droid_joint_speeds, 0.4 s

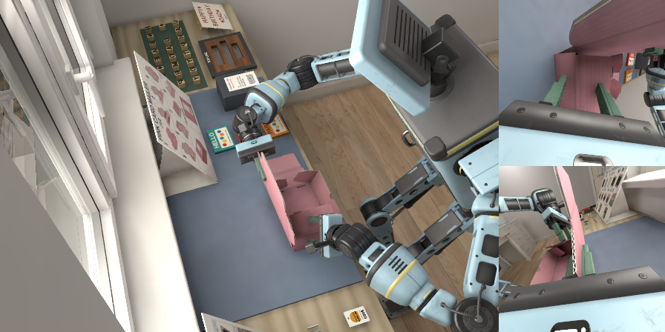R joints 78 40 -52 89 -45 56 -72, 544 -82 146, -1 99 -14, 100 -1 -9, 2. L joints 91 55 -72 122 -101 47 54, 470 104 89, 23 -68 -70, -23 -74 64, 55. Torso joints 358. Base. Camera 812 767 1326, -15 -60 -79, -95 30 -4

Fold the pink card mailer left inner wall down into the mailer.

[-0.01, 0.00, 0.00, 0.01, -0.01, -0.02, -0.01, 0.61, 0.20, -0.29, -0.23, 0.29, -1.07, 0.78, 0.90, 0.54, 0.002, 0.000, 0.000, 0.000]
